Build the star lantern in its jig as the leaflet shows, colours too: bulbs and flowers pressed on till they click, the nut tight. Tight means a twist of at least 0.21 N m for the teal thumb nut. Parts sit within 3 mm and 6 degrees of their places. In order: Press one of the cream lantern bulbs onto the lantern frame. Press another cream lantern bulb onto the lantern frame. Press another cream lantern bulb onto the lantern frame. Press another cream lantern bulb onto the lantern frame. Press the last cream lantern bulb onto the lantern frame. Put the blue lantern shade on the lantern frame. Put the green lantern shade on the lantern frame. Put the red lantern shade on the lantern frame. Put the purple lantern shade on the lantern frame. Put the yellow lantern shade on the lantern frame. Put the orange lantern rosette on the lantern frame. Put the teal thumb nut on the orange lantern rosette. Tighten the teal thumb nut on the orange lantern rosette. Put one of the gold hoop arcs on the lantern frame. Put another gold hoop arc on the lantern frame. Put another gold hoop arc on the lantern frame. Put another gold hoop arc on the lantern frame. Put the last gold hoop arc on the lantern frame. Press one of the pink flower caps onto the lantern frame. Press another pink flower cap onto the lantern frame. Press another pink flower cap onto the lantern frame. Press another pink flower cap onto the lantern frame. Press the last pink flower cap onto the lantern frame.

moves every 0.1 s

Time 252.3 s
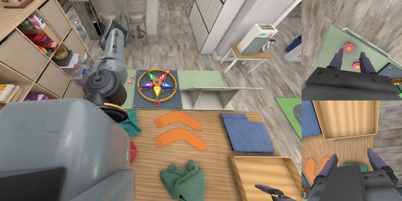C564 R619648201514599503506502400094e533631189 L420692427500600500594500535050e455579374 E586563

L493502501
hold
hold
L499505501
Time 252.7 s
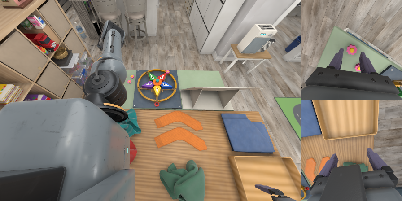C564 R620648201514599503506502400094e533631189 L418692427500600500593500536050e452579374 E586563

L499511501
L499513501
L500513501
L500511500
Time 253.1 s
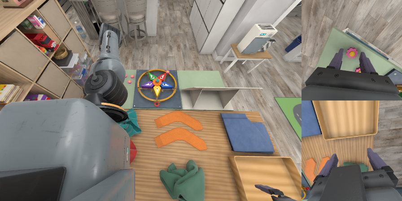C564 R620648201514599503506502400094e533631189 L417698427500600500593500536050e448581373 E586563

L501508499
L501505500
hold
hold
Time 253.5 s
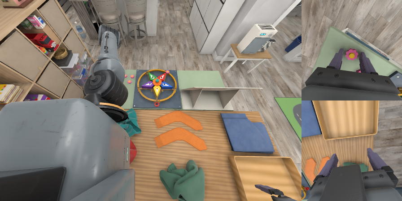C564 R620648201514599503506502400094e533631189 L418700427500600500593500536050e447582373 E586563

hold
hold
L500500500500500501460
L500500500500500501460
L500500500500500500460
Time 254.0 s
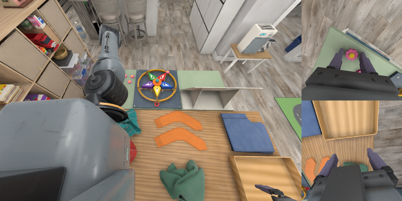C564 R620648201514599503506502400094e533631189 L418700427500600500593500536050e447582373 E586563

hold
L500500500500500500460
L500500500500500500490
L500499500500500500490
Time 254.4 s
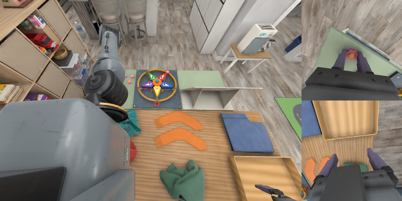C564 R620648201514599503506502400094e533631189 L418700427500600500593500536035e447582373 E586563

L500495500500500500490
L503489500
L512479499
L522471498
